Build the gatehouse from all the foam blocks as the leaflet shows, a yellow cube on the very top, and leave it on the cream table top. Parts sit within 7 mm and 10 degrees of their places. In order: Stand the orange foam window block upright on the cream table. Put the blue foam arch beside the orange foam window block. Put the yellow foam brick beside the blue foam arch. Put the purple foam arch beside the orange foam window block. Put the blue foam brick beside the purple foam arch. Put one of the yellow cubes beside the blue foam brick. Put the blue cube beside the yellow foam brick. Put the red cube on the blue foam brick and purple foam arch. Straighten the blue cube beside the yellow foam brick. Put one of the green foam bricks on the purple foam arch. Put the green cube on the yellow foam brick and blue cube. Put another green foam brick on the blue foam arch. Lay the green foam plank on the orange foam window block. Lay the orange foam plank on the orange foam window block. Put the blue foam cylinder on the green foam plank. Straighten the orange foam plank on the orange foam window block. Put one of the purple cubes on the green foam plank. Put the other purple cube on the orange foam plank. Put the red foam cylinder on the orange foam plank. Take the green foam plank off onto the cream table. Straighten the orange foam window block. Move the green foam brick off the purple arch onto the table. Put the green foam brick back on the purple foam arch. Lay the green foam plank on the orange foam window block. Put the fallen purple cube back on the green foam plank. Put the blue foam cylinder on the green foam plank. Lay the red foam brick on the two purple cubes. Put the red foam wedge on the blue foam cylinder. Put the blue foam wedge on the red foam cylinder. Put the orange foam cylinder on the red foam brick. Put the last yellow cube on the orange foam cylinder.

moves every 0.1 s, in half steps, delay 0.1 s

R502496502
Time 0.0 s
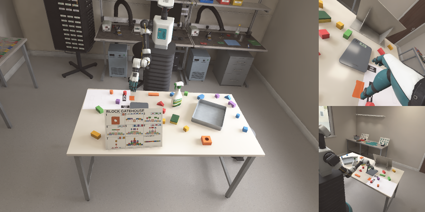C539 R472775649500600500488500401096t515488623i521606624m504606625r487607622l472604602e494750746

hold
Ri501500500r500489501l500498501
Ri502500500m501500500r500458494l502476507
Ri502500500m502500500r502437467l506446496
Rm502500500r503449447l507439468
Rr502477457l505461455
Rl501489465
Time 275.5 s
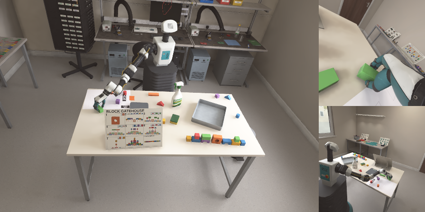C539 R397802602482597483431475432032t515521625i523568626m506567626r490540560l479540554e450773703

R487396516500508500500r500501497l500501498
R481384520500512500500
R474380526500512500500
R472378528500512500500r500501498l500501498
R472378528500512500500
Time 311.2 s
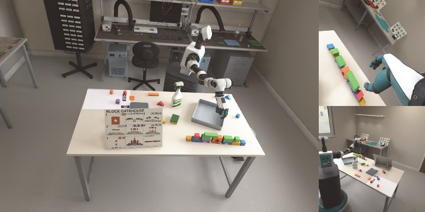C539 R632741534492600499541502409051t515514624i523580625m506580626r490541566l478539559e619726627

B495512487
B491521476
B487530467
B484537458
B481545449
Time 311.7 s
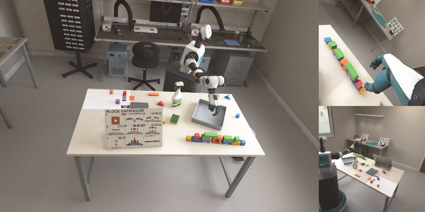C539 R613741545492600499533502405051t515514624i523580625m506580626r490541566l478539559e608727640

B479551442
B477557436
B476560432
B475564428
R501498507 B475566426
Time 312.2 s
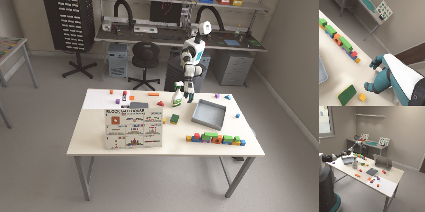C539 R564741587492600502507502400051t515514624i523580625m506580626r490541566l478539559e587726675

B475565427
B475564428
B476562430
B477559434
B479553440
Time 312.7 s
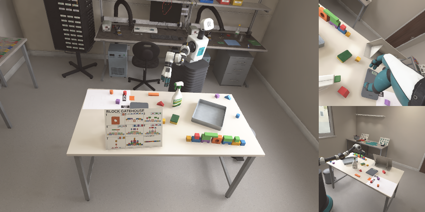C539 R530741637493600503482502402051t515514624i523580625m506580626r490541566l478539559e573726717

B481547446
B483540454
B486533462
B489525472
B493516482
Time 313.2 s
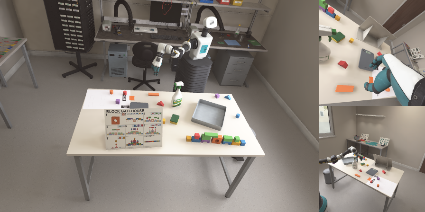C539 R517741668493600504469502405051t515514624i523580625m506580626r490541566l478539559e570726745

B496507492
hold
hold
hold
hold
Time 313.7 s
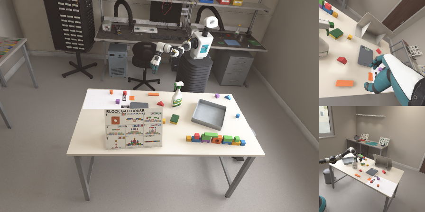C539 R515742670493600505468502405051t515514624i523580625m506580626r490541566l478539559e570726747

hold
hold
hold
hold
hold
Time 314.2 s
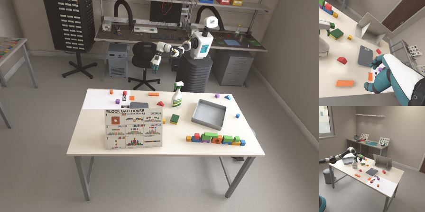C539 R515741670493600505468502405051t515514624i523580625m506580626r490541566l478539559e570726747

hold
R504524506498494499500
R504556506499488497500
R502592505499482497500
R503604503498478495500
R505614504498476495500
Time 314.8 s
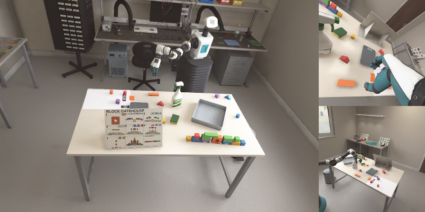C539 R516756670494600503478502403051t515514624i523580625m506580626r490541566l478539559e563741752

R505616504498474495500
R505618504498474495500
R505616504496476494500
R505610504496476494500
R505604504498478495500
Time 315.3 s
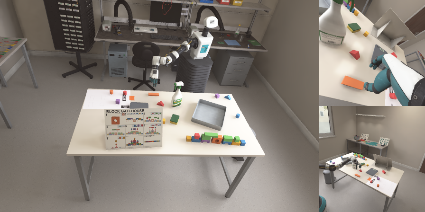C539 R516785670498600501498501400051t515514624i523580625m506580626r490541566l478539559e556753761

R505584504497482497500
R507562505499486497500
R504532506498492499500
hold
hold
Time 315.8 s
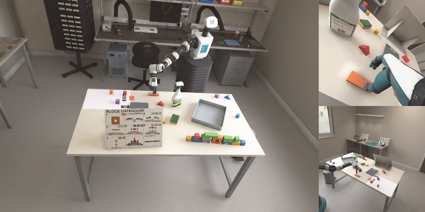C539 R517799670500600500509500400051t515514624i523580625m506580626r490541566l478539559e558753760

hold
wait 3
R503494508
hold
hold
hold
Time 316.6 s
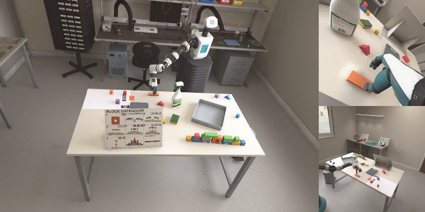C539 R516799670500600500508500400051t515514624i523580625m506580626r490541566l478539559e558754760

R499512522499502502500
R497530536499504502500
R497546540
R501548527
R502542514
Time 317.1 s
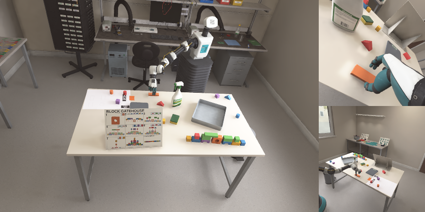C539 R516808675499600500507500400051t515514624i523580625m506580626r490541566l478539559e551760770

R504532506
R504518506
hold
R504504506
Ri501500500
